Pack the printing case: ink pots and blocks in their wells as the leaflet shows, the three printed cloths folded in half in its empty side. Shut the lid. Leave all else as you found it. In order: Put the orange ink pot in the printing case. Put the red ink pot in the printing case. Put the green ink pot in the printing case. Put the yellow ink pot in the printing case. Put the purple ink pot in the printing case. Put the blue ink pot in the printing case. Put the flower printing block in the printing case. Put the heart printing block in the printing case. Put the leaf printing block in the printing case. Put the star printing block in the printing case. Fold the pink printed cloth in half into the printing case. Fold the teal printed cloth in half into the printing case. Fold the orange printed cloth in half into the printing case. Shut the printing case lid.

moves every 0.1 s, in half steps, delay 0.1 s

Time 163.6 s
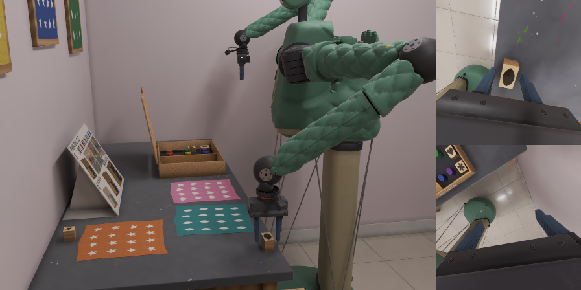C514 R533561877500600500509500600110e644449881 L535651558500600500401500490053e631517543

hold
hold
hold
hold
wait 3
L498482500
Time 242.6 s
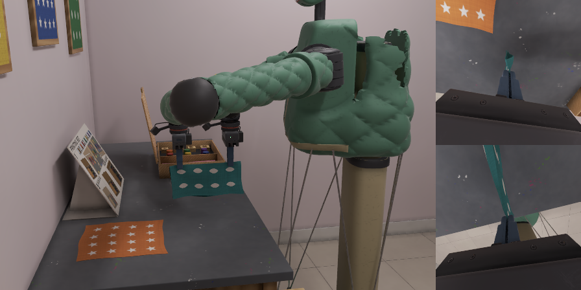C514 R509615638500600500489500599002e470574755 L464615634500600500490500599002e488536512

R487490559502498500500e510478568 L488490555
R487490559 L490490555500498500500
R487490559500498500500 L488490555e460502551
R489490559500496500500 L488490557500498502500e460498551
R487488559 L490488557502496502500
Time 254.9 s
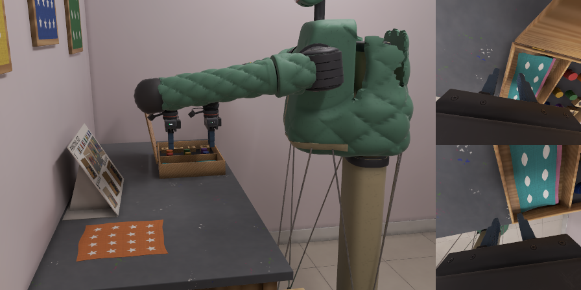C514 R491621732500600501484499599042e539551849 L446621725499600500485499599042e450546602

R506502400500500500504e404530438 L506500400500500500504
R505502398 L502502399
R500500401 L500502401
R497502398 L497504398
R494504400 L494504402
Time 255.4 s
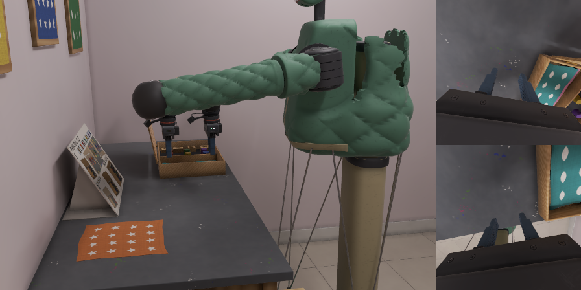C514 R491622704501600501484500599046e512561830 L447623697499600501484499599046e453545575

R492504402e426528414 L490504402
R490504402e428522411 L488504401
R486504403e436526410 L486504403
R482506402e441524409 L484506401
R482506402e447522407 L484506403
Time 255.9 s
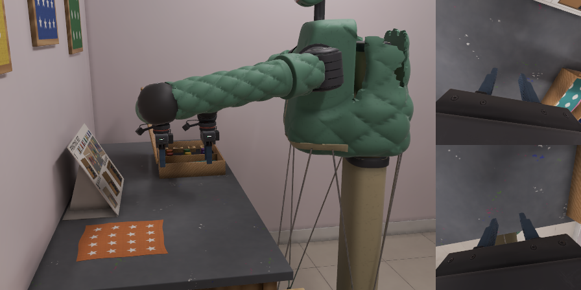C514 R488624677501600500484500599046e491569804 L443625670499600501485499599046e462543550

R482504402e451520404 L482506404
R482506402498500502500e457518407 L480506402
R479506406 L482506404
R479506408 L481506408
R477506406 L477508406e542494445
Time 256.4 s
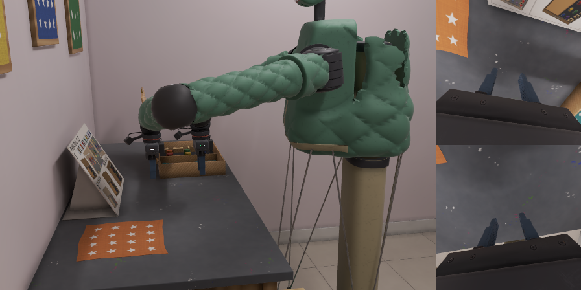C514 R482626650500600500484500599046e477574778 L437627643499600501485499599046e475542528

R475508407 L473508407e539492453
R471510409 L470508411
R469512411 L469512409
R464512412e485506409 L465514410
R460514413e487502411 L460514413
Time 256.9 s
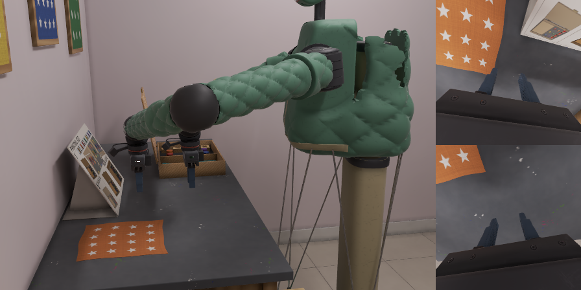C514 R473630624501600500484500599046e471577752 L429631617500600501485499599046e488540512

R458516415e491502412 L458514415
R453516418 L454516416
R449516422 L451516422
R448520426 L448518426e502502498
R444520427 L444518425e497508504
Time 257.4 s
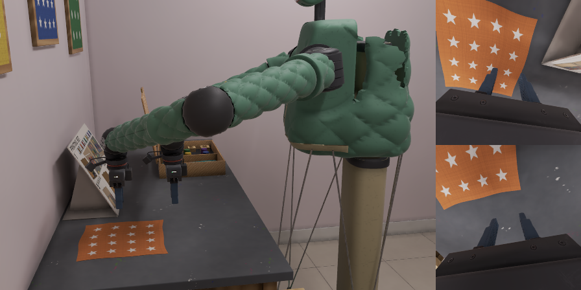C514 R460635600501600500484500599046e469577728 L415636593500600501485499599046e496540504

R442520427 L440520425e495510505
R444524429 L446524427
R456534443 L456532441
R468542457 L468540457
R481546479 L483544479
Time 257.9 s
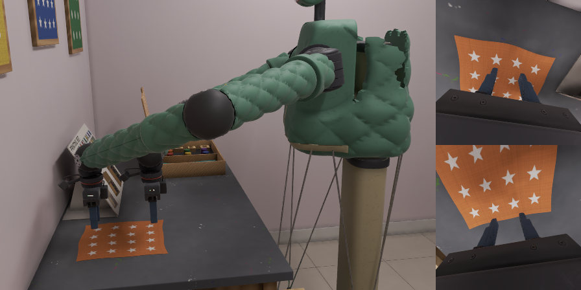C514 R446644581501600500484500599046e471578707 L401645574500600501484499599046e497542504

R493544495e512516471 L495542493
R500536502 L500534500
R502522502 L502522502
R502512502 L502510502
hold
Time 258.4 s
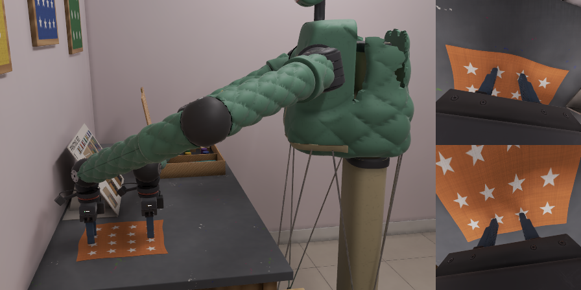C514 R444654579500600500484500599046e473582702 L399655572499600501485499599046e495546506

hold
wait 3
R501496504 L503496505
R503496507
L501496504
L502496502
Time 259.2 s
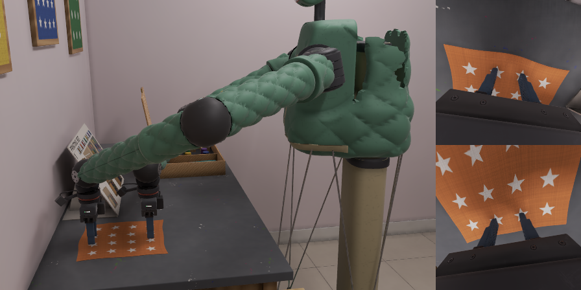C514 R444654579500600500484500599046e473582702 L399655572499600501484499599046e495547506

hold
hold
R502498500 L502498502
R502502502 L502500502
R502502502 L502502502
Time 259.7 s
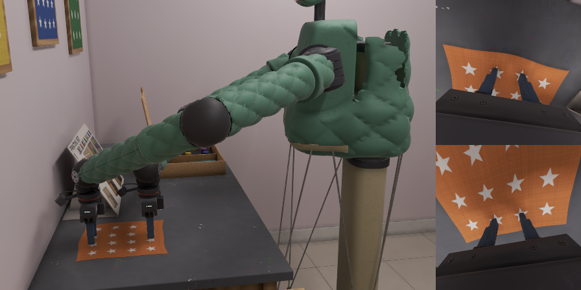C514 R444655579500600500484500599046e473582702 L399655572499600501484499599046e495547507

R502502502 L502502500
R502502500 L504502501
R502502502 L504502503
R502502502
R502504502
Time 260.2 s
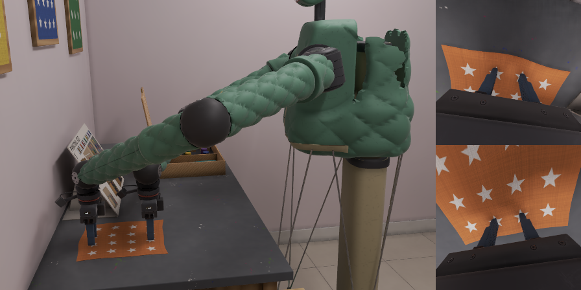C514 R444656580500600500484500599046e474583702 L399656573499600501484499599046e495547507

R504504501
R504504501500500500494 L504504501500500500494
hold
R502502500
L502502502
R502502502500500500495 L502502502500500500495
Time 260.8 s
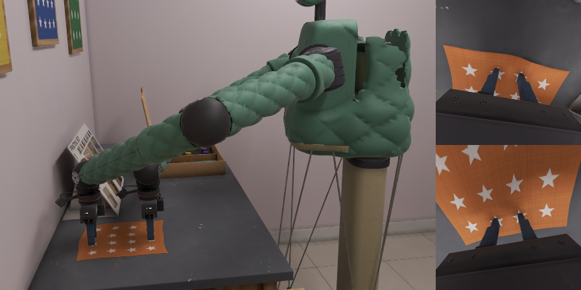C514 R444656579500600500484500599040e474583702 L399656572499600500484500599040e494547507

hold
R504502503500500500494 L503502505500500500494
hold
R504502503500500500494 L504502503500500500495
hold
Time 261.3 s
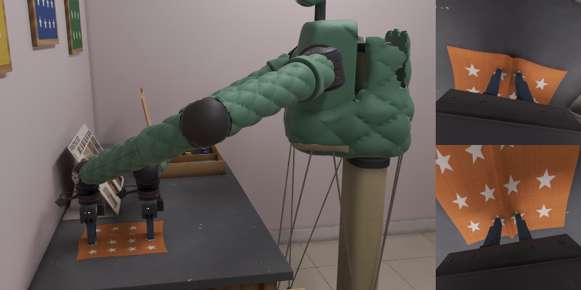C514 R444656579500600500484500599030e474583702 L399656572499600500484500599030e494547507

R502502502500500500495 L504500503502500500494
hold
R504502503500500500495 L504502503500500500495
hold
R502502502500500500495 L502502502500500500495
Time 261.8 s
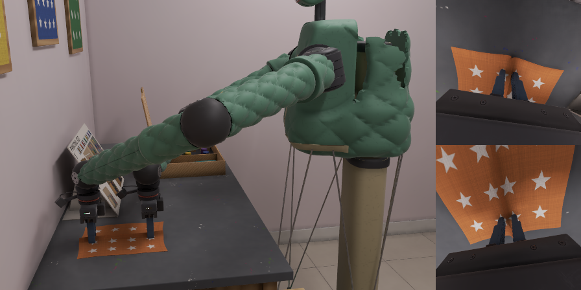C514 R444656579500600500484500599015e474583702 L399656572499600501484499599015e494547507

hold
R504502503500500500497 L504502503500500500497
hold
R502502502500500500495 L504502503500500500495
hold
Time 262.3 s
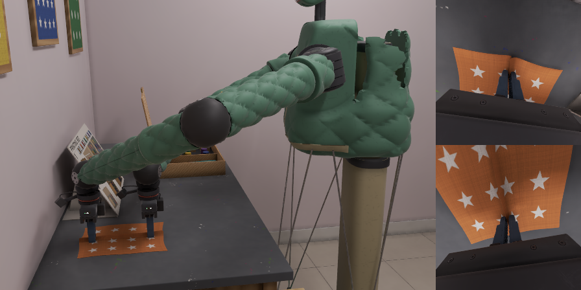C514 R444656579500600500484500599006e474583702 L399656572499600500484500599005e494548507

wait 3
R504504503
hold
hold
R504494503 L504494503
R504484503 L504484503
R504470503 L504470503
R506458503 L506456503
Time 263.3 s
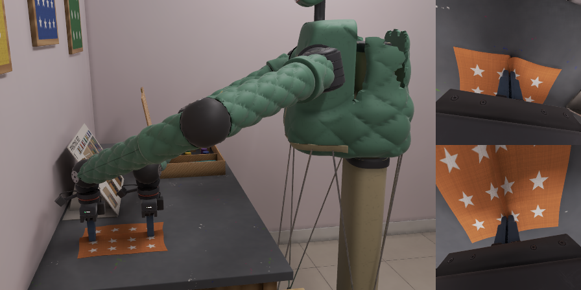C514 R444655579500600500484500599002e474583702 L399655572500600501484499599002e495547507

R506448503 L508448501
R508440501 L508440503
R508430501e489468492 L506430503
R508424501 L506422503
R506418503 L506418501
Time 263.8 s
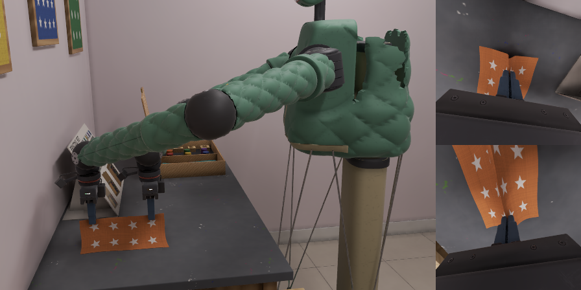C514 R445639580500600500484500599002e471577704 L400639573499600500484499599002e498542503

R510422503 L509422505e503478496
R516424512 L516424512e500478498
R527432522 L527432522e500480498
R539452538 L541450538
R550468548 L549468550
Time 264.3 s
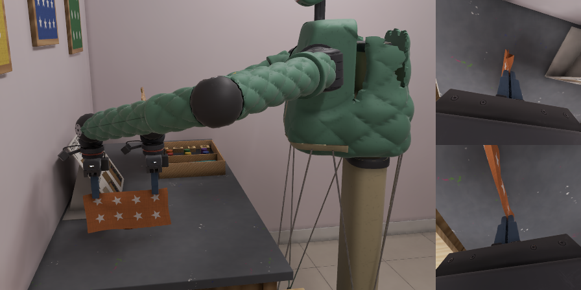C514 R449619583500600500484500599002e467568708 L405619576499600500484499599002e501534500

R555482552 L555482554
R557490555e498506542 L557488555
R558492557 L557490555
R558490557 L559490555
R559490555 L557490555
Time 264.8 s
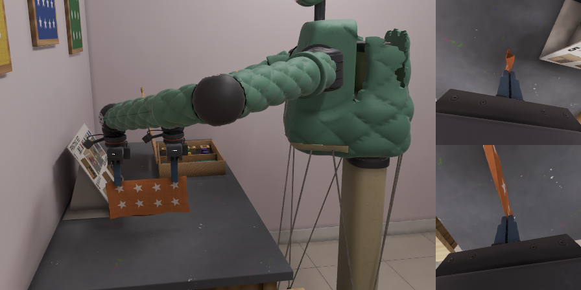C514 R464615598500600500484500599002e466569723 L419616591499600500484500599002e503533499

R557490555 L556490557e484496512
R554492558 L554490560e477500519
R552492562 L552488562e475502521
R549490566 L549490564e472508524
R545490565 L545490565e467510530
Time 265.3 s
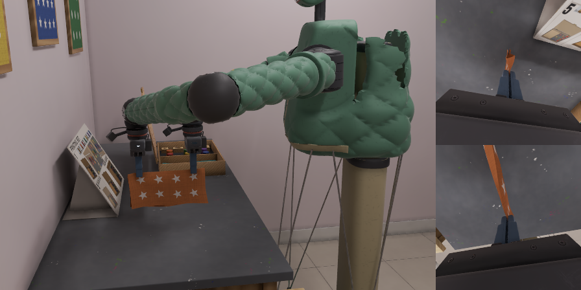C514 R479614614500600500484500599002e467572737 L434614606499600500484500599002e499532501

R543490567 L541490569e460506537
R540494571 L538492572e458508538
R532490573 L532490573e456504542
R530492575 L530492573
R525492576 L526492574
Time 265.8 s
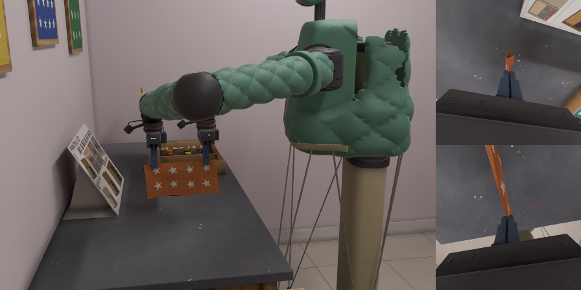C514 R488612633500600500484500599002e469572754 L443612625499600500484500599002e490533509

R523492576 L523492578
R519494576 L519492578
R517494577 L517492577
R517492579e527486579 L517492579e450504567
R517492577 L517492579
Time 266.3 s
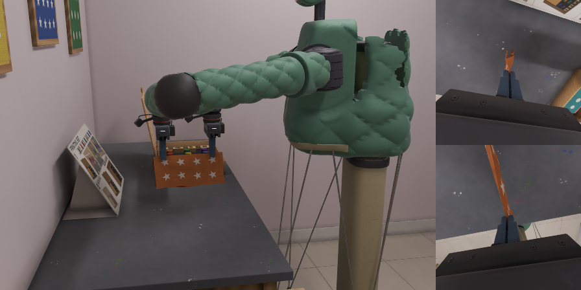C514 R493610654500600500484500599002e475572774 L448610646500600500484500599002e477534524

R515494577 L515492577
R513494579 L513494579
R511494578 L509494578
R509494578 L507494578
R507494578 L507494578e462504579
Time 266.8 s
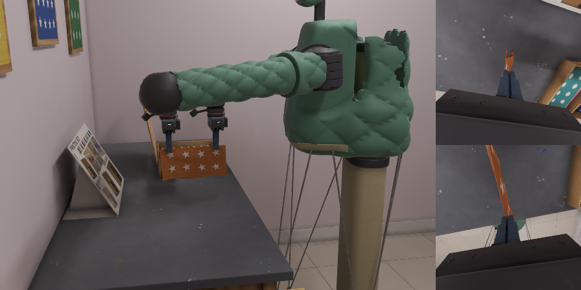C514 R496609675500600500484500599002e485568797 L451609668500600500484500599002e465535542

R505494578 L505494578
R501494577 L501494579
R499496577e563474580 L497496578
R497496576e566472576 L495496576
R493496578e572474575 L493496576
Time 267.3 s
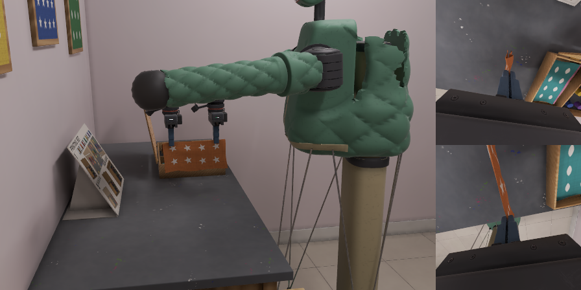C514 R496608697500600500484500599002e501563819 L451609690500600500484500599002e456536563

R493498574e571476567 L491496574
R493496576 L491496576
R491496574 L493496576
R491496574 L493496574
R493496574 L491496574
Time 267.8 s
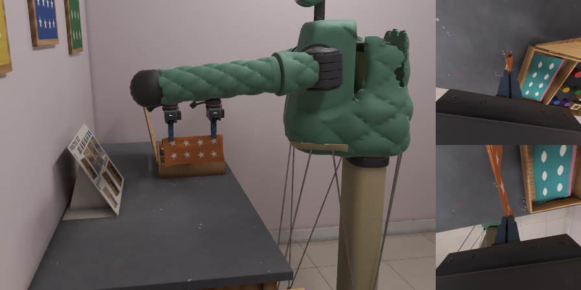C514 R493608718500600500484500599002e521556838 L449608711500600500484500599002e451537584

R496496572 L494496572
R496498568 L494496568
R495502560 L495500560
R498514544 L498514544
R498528526e529498512 L498528526
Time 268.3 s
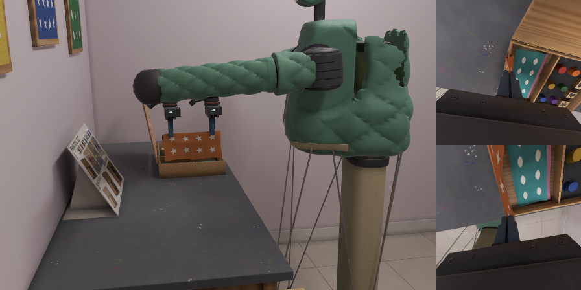C514 R491609738500600500484500599002e542550851 L447609731500600500484500599002e449538604

R501534510e512502504 L499536510
R502536500 L502536500
R502532498 L503532496
R502524498 L502524498
R502516498 L502516498
